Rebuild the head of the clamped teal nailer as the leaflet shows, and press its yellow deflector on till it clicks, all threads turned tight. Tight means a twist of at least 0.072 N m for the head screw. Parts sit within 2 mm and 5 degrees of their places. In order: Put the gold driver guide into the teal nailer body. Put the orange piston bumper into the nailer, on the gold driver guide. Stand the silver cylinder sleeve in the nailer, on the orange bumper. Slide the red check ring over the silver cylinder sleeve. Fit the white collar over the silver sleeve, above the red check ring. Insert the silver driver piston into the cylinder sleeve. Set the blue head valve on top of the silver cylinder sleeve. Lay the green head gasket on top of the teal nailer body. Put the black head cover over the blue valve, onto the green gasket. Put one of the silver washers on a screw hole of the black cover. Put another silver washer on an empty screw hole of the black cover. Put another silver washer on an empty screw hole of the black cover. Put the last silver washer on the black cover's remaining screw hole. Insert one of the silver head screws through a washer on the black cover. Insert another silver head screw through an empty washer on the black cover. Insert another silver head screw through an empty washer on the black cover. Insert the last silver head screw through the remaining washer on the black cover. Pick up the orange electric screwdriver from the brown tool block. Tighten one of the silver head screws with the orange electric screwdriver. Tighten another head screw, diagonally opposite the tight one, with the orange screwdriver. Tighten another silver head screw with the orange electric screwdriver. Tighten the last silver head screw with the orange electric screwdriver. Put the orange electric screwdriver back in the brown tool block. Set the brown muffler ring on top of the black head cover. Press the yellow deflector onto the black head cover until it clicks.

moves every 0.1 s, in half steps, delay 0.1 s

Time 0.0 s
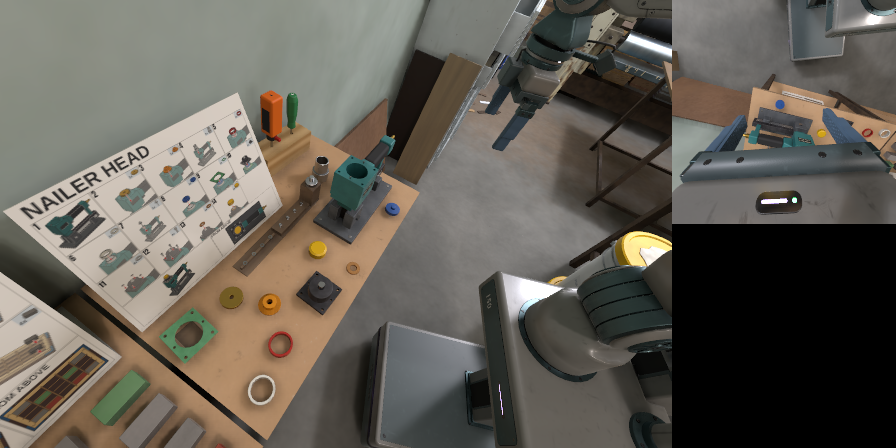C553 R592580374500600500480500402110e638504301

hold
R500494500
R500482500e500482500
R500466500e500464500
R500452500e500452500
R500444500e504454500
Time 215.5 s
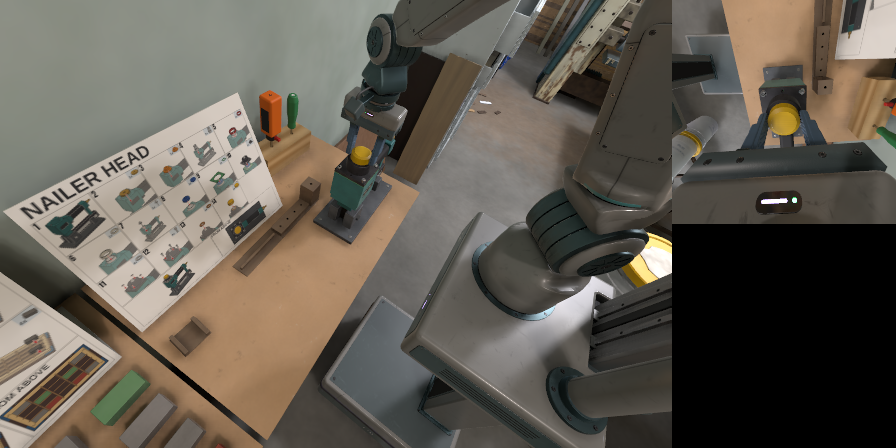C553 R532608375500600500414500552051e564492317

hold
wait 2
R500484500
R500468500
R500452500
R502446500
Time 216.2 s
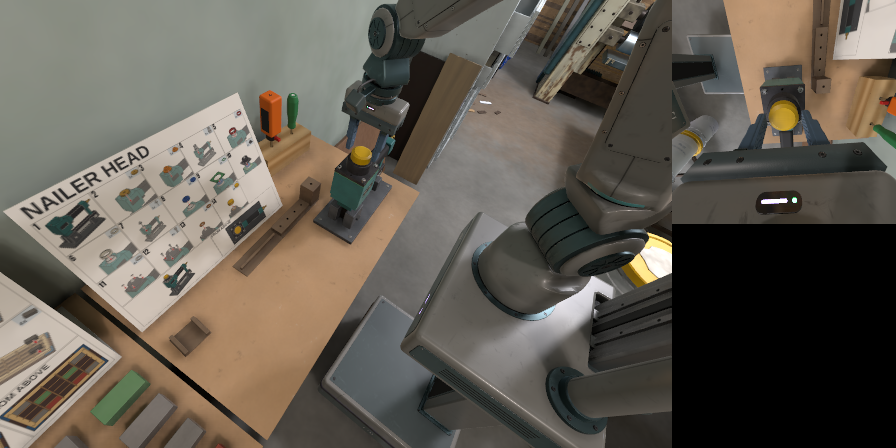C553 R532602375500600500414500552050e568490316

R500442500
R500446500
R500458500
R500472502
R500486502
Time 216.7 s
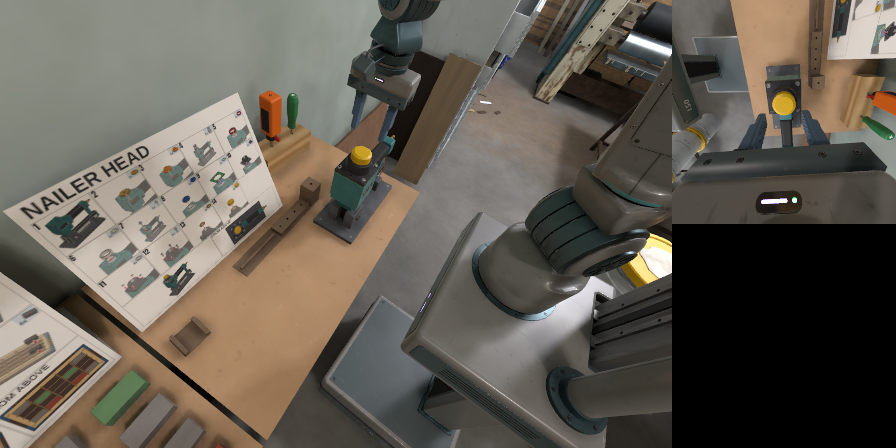C553 R532591375500600500414500552050e578486315

R500496500
hold
hold
hold
hold
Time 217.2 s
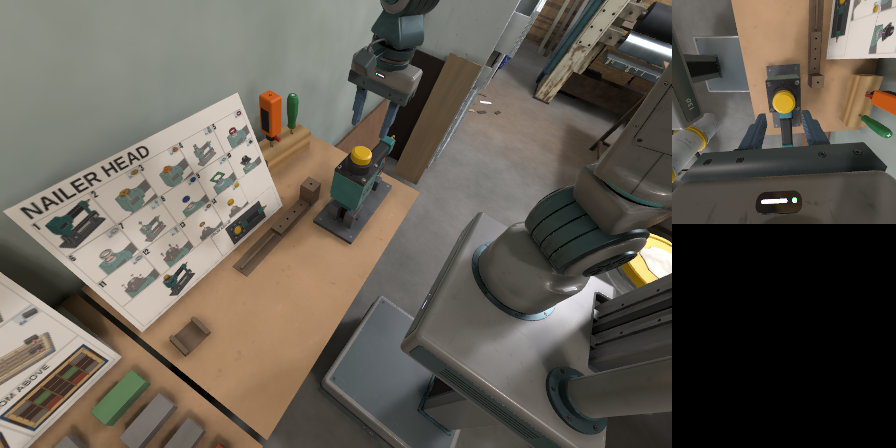C553 R532590375500600500414500552050e578486315

hold
hold
hold
hold
hold
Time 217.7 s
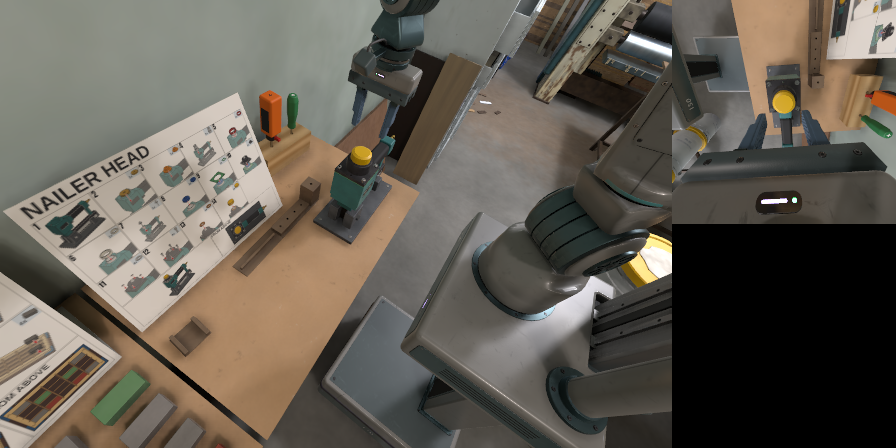C553 R532590375500600500414500552050e578486315

done
